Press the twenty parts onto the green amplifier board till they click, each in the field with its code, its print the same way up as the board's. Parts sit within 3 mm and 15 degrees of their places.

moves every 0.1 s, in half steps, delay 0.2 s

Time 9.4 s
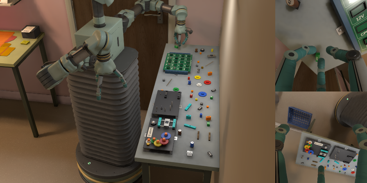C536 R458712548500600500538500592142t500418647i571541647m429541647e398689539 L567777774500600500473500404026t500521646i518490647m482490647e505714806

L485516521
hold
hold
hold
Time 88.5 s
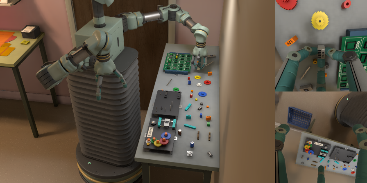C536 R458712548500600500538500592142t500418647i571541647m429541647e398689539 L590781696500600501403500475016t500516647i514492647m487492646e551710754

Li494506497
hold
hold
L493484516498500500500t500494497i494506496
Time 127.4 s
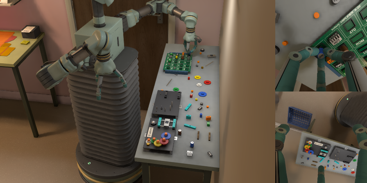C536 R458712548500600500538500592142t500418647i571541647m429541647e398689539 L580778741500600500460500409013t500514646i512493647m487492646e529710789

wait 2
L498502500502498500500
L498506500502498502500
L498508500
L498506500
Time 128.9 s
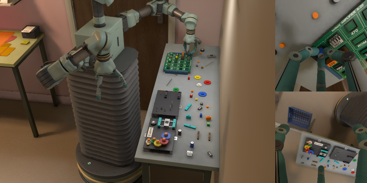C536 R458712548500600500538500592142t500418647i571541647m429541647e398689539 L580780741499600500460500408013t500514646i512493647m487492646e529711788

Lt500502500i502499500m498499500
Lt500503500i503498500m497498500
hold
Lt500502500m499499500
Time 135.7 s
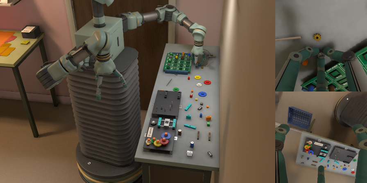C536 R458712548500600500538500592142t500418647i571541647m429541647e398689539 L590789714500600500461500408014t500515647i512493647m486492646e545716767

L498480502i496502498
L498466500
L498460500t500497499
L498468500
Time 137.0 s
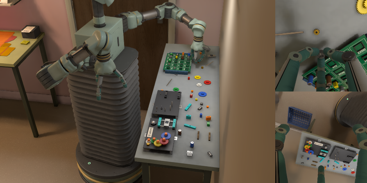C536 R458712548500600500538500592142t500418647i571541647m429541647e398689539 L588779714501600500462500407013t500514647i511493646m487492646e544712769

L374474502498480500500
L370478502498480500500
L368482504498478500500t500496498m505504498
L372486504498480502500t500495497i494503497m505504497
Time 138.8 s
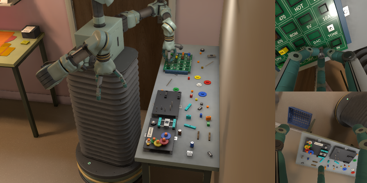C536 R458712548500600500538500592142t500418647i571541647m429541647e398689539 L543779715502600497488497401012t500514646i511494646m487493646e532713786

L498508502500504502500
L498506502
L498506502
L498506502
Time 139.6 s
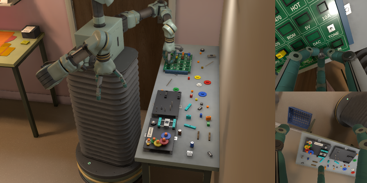C536 R458712548500600500538500592142t500418647i571541647m429541647e398689539 L543781715500600497486497401012t500514646i511494646m487493646e532714786

hold
hold
hold
L500500500
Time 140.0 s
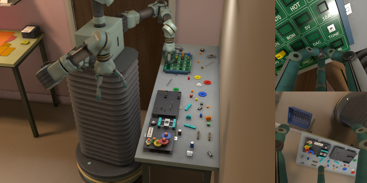C536 R458712548500600500538500592142t500418647i571541647m429541647e398689539 L543782715500600497486497401013t500514646i511493646m487493646e532715786

L500504500t500497499i497502499m503502498
Lt500499500i499501500m501501500
L498502502t500501500i501500500m499500500
Lt500502500i502499500m498499500
Lt500503500i502498500m498499500
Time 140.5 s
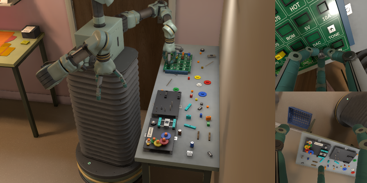C536 R458712548500600500538500592142t500418647i571541647m429541647e398689539 L543782715500600497486497401013t500514646i511493646m486493646e532715785

hold
Lt500501500i503498500
Lt500501500
L498496500m500499500
L498488500
L498478500i500501500m501500500
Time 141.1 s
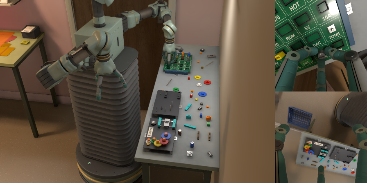C536 R458712548500600500538500592142t500418647i571541647m429541647e398689539 L543783715500600497486497401019t500518646i515491646m484492646e532715786

L498472502t500496499i495503498m505503498
L498472502t500497500i498502500m502501500
L498478502502500500500t500496500i496502500m503502500
L498484502t500497501m502501501
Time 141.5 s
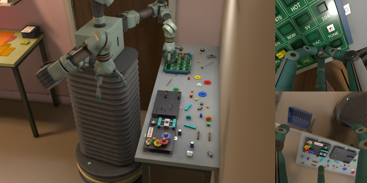C536 R458712548500600500538500592142t500418647i571541647m429541647e398689539 L543780715500600497486497401019t500518646i515491646m485491646e532714786

L500488500t500496501i497502501m503502501
L500492500502500500500t500496500i496502500m504502500
L498494500t500495500i496502500m504503500
L498498502502500500500t500494500i495503500m505503500
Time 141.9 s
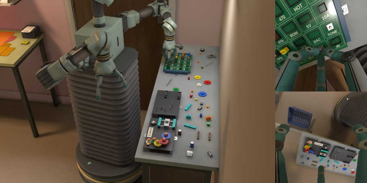C536 R458712548500600500538500592142t500418647i571541647m429541647e398689539 L543777715500600498486498401011t500513647i511493646m488493647e532713785

L496500502502500500500t500495500i496503500m504503500
L498504502502500500500t500496500i496503500m505503500
L498506500502500500500t500495498i495503497m505503497
L498510500t500494497i494504496m507504496
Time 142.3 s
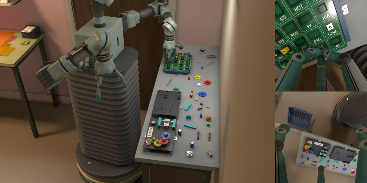C536 R458712548500600500538500592142t500418647i571541647m429541647e398689539 L543777715500600499486499401001t500508647i507496647m492496647e533712785

L498514500t500494497i493504496
L498516502i494504497
L498520502
L498528502
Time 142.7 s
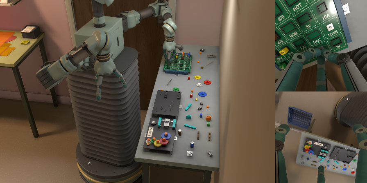C536 R458712548500600500538500592142t500418647i571541647m429541647e398689539 L543779715500600500486500401000t500507647i507496647m494496647e533713784

L498532502
L498534502
L498536502t500492496i491505496m509505496
hold
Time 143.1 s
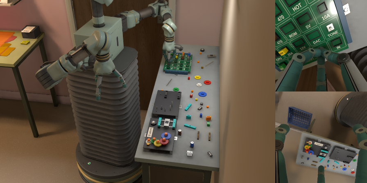C536 R457712548500600500538500593142t500418647i571541647m429541647e398689539 L543779715501600500486500401000t500507647i506496647m493496646e533713784

hold
hold
hold
L496514506
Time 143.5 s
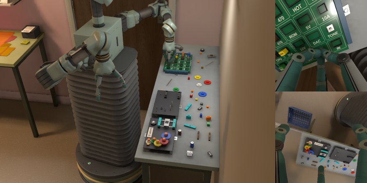C536 R457712548500600500538500592142t500418647i571541647m429541647e399689539 L543779715501600500486500401000t500506647i505495646m494496646e534714784

L496492504t500493497
L496470504500494504500t500498498i497503498m504502498
L498450498500486502500t500506499i505498500m495497500
L504442472500474500500t500512499i510495499m490494499
L512452441500462500500t500512500i510495500m490494500
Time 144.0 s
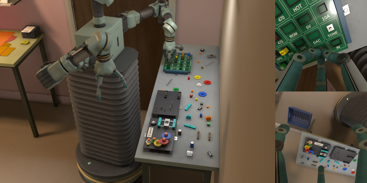C536 R459712548500600500538500592142t500418647i571541647m429541647e398689539 L544776715499600500488500401000t500508647i507496647m493496646e533712784

L523474411500454500500
L530490396500450500500
L533500390500450500500
L531502390500450500500
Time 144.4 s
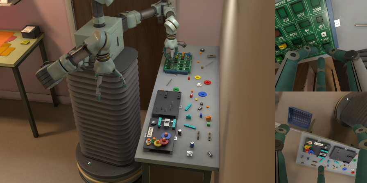C536 R458712548500600500538500592142t500418647i571541647m429541647e398689539 L546771705499600500508501400022t500519647i516491646m484491646e539710777

L531502392500450500500
L529502392498450498500
L531502392498448498500
L531502392498448498500
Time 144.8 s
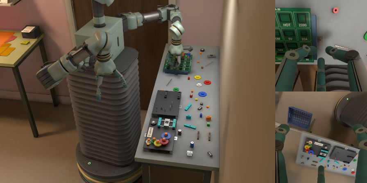C536 R458712548500600500538500592142t500418647i571541647m429541647e398689539 L551771687499600501536501407023t500520647i517490647m483490646e549712759

L531502392500448500500
L531504392500450500500
L531504392500450498500
L531502392498450498500
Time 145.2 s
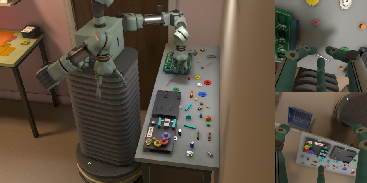C536 R458712548500600500538500592142t500418647i571541647m429541647e398689539 L557772666499600501564501424023t500520647i517490647m483490646e555715736

L531502392498448498500
L533502394498448498500
L531504394500450500500
L530506398500452498500
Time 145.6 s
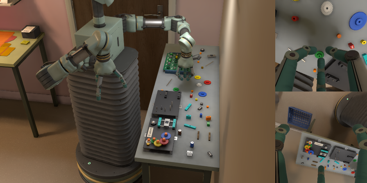C536 R458712548500600500538500592142t500418647i571541647m429541647e398689539 L562773650499600500582501442023t500520647i517490647m483490646e556716723

L526510407500456498500
L523516423498462498500
L513526451498470500500
L507532476498478500500
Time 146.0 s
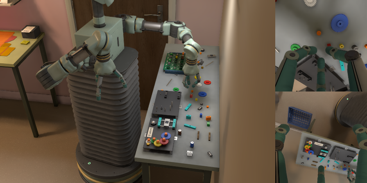C536 R458712548500600500538500592142t500418647i571541647m429541647e398689539 L567774633499600501594501466023t500520647i517490647m483490646e553717704

L502526496
hold
hold
L498498502
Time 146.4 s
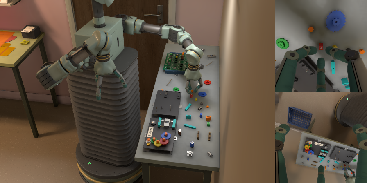C536 R458712548500600500538500592142t500418647i571541647m429541647e398689539 L569779628499600501598501478023t500520647i517490647m483490646e551721697

hold
hold
L498510502500498498500
L498524502500496498500
L498534502
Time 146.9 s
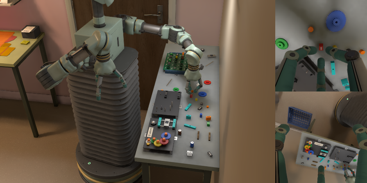C536 R458712548500600500538500592142t500418647i571541647m429541647e398689539 L569779628499600500598501478023t500520647i517490647m483490646e551721697

L498536502
L498530504
L498522504
L498512504
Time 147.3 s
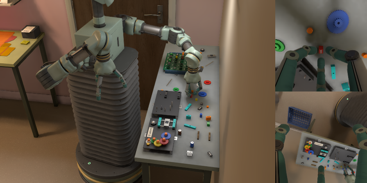C536 R458712548500600500538500592142t500418647i571541647m429541647e398689539 L569785628500600501598500480023t500520647i517490647m483490646e551725696

hold
hold
Lt500495500i496502500m503502500
Lt500494500m504502500
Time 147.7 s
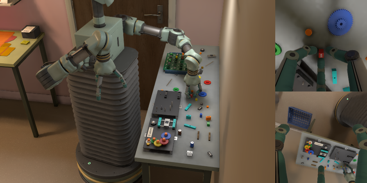C536 R458712548500600500538500592142t500418647i571541647m429541647e398689539 L569788628500600501598500480023t500520647i517490647m483490646e551726697

Lt500494500i496502500m504502500
Lt500494500i495503500m504502500
Lt500494500m504503500
Lt500499499i500500499m504503500
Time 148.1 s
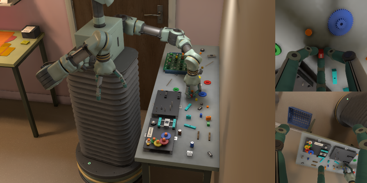C536 R458712548500600500538500592142t500418647i571541647m429541647e398689539 L569788628500600501598500480015t500515647i514492647m486492647e551726697

Lt500496498i496503497m503502498
Lt500493496i491505495m507504496
L498496502t500494498i493504497m504502497
L498488502t500495498
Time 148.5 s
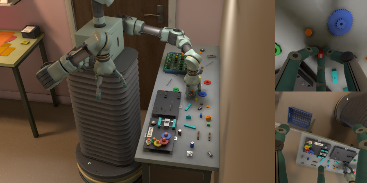C536 R458712548500600500538500592142t500418647i571541647m429541647e398689539 L569788628500600501598500480012t500513647i513492647m488493647e551726697

L498478502
L498466502
L500462504
L500468504
